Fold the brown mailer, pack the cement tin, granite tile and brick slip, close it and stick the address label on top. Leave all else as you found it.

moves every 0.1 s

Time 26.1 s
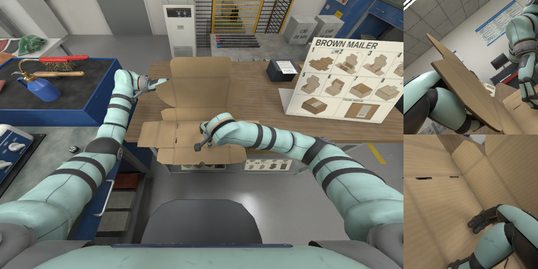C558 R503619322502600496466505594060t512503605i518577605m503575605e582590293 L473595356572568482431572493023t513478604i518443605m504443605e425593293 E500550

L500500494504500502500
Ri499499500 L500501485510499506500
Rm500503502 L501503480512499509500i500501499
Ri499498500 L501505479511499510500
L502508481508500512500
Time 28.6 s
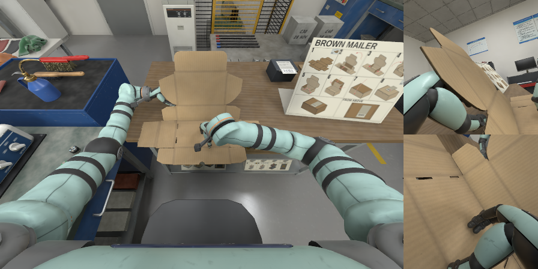C558 R503620322502600496467505594060t512503605i518576605m503576605e582590293 L470606361580552470440564452023t513478604i517443605m504443605e425592294 E500550

L498504502495497499500
Ri499500500
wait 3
Ri501500500
hold
L500499500
hold
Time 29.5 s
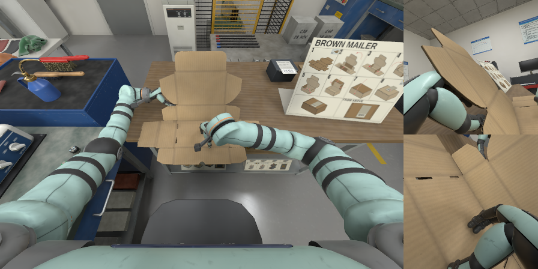C558 R503620322502600496467505594060t512503605i518576605m504575605e582590293 L470606362581551470441563449023t513478604i517443605m504443605e425592294 E500550

hold
L498499499500500501500
Rm499505502 L484498499499497504500
L468497500497493507500
Rm499505501 L461498500497492508500
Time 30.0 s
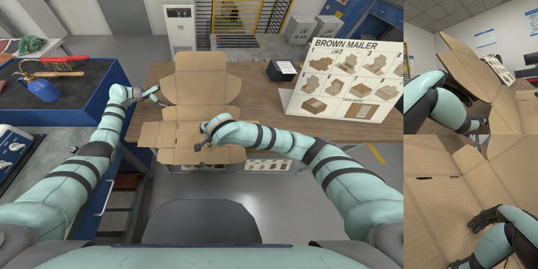C558 R502619322502600496466505594060t512503605i518576605m503576605e582590293 L460606362578556474440557444023t513478604i517443605m504443605e420594291 E500550

L461498500497493508500
L462498500497493509500
L465498499499493509500t500502500i500498500m500498500
L477498490506498506500
L490497480514503503500t500503500i500498500m500498500
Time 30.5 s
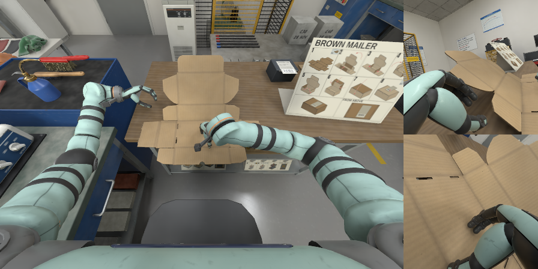C558 R503620322502600496467505594060t512503605i518576605m503576605e583590293 L443606359572568483438551440026t513480604i517441605m504441605e408594285 E500550

Ri499500500m500505502 L497496475517505502500t500503500i500498500m500497500e496519478
R501504499 L498496475517505502500i500498500m500498500e498518479
R502495501498496500500 L498497475517505502500t500504500i500497500m500497500
R503486503499492499500m500506502 L498497475517506502500t500502500
R504487505501487499500m500500499 L497496475517506502500t500504500i500496500m500496500
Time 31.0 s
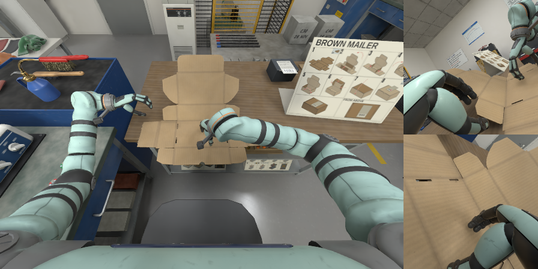C558 R503616323503600496458505591063t512503605i517576605m503581607e584588293 L441605346567574501431563465034t512484604i518437606m503437605e405604271 E500550

R505494505502483500500t500501500i501499500m500504498 L497497473517505502500t500502500i500498500m500498500
R506498505503482500500t501509500i500494500m500500499 L500497471516505502500t500504500i500496500m500496500
R506499506503482499500t500499500i500501500m500498499 L503498470514503502500t500502500i500498500m500498500
R506499507503483499500i500503500m500495500 L513502465508498500500t500503500i500497500m500497500e514522466
R505499507503483500500 L524505458503493498500
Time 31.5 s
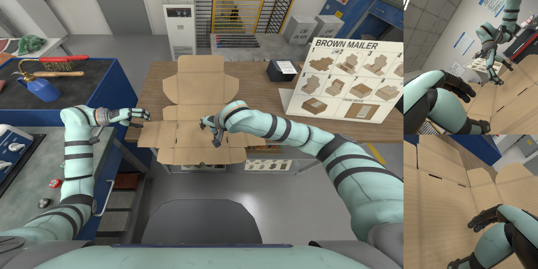C558 R506616327505600503431502572061t512503605i517576605m503578605e591584292 L443605329565574518428567481042t512488604i518433606m503433605e407613256 E500550

R506499507502482500500t500497500 L529506455501490497500t500502500
R506499507503482500500i500501500 L529505454500489497500t501502500i500499500m500499500
R506499507503482500500 L529505454500489497500
R506499507503482499500t500499500i500501500m500501500 L530506456501490497500e527507439
R506499507503482499500 L535507462502492495500e520500442
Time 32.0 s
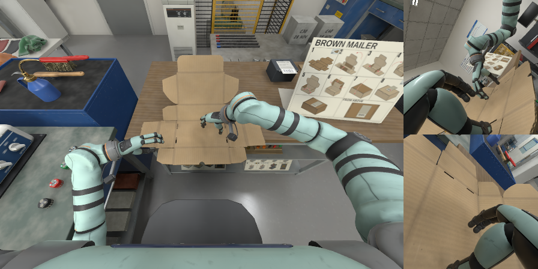C558 R509616332504599509410500544064t512501605i518577605m503577605e595581291 L459609306562571533437571468045t513490604i518432606m503432605e423623224 E500550

R505499507503482499500 L541507469503494493500e522496449
R505499507503482500500 L545507473504495492500e525492454
R505499507503482500500t500499500i500501500 L545508475504495492500e524489457
R506500507503482499500 L539512480504494493500e523487462
R505500506503483499500 L532516486504492494500e522487469
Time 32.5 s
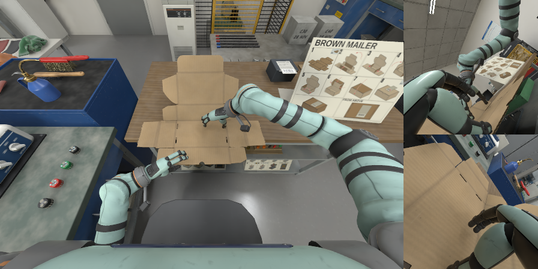C558 R512616337501599516401499510066t512500605i518578605m503578605e597579292 L482614294566559546451580467046t513490604i518432606m503432605e436618199 E500550

R503503504502488500500 L525521492503490494500e518488476
R502508502501493500500 L518523497502490496500e513492483
R501511501 L509515498501494498500e507496492
R500512500 L502505499e502499498
R499507499 Le499500501
